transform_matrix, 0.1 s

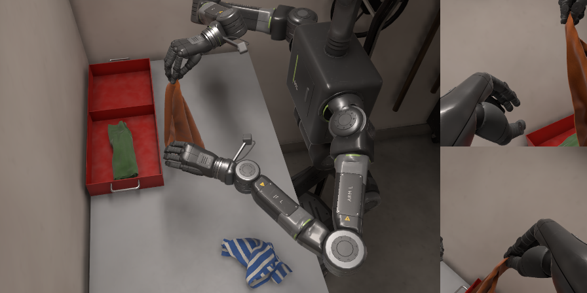R 449 -12 426, 54 28 -79, 76 24 60, 0, tips 14 45 125, 22 51 126, 5 50 127, -13 47 122, -28 49 109. L 473 133 284, 56 -60 -57, -67 8 -74, 23, tips 15 -28 124, 21 -66 125, 4 -65 125, -13 -66 122, -27 -68 109. Base. Camera 488 869 1234, -12 -61 -79, -98 18 0
right matrix: -0.355 0.761 0.543 0.449 0.931 0.238 0.276 -0.012 0.081 0.604 -0.793 0.426; gripper: 0.000; thumb: 0.014 0.045 0.125; index: 0.022 0.051 0.126; middle: 0.005 0.050 0.127; ring: -0.013 0.047 0.122; little: -0.028 0.049 0.109
left matrix: -0.493 -0.669 0.557 0.473 -0.792 0.081 -0.605 0.133 0.359 -0.739 -0.570 0.284; gripper: 0.023; thumb: 0.015 -0.028 0.124; index: 0.021 -0.066 0.125; middle: 0.004 -0.065 0.125; ring: -0.013 -0.066 0.122; little: -0.027 -0.068 0.109
base: 0.000 0.000 0.000

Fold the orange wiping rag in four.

right matrix: -0.359 0.761 0.541 0.449 0.930 0.244 0.274 -0.013 0.077 0.601 -0.795 0.429; thumb: 0.021 0.086 0.100; index: 0.018 0.025 0.112; middle: 0.005 0.035 0.119
left matrix: -0.491 -0.679 0.546 0.471 -0.781 0.065 -0.621 0.137 0.386 -0.731 -0.562 0.282; gripper: 0.022; index: 0.021 -0.065 0.126; little: -0.027 -0.067 0.109
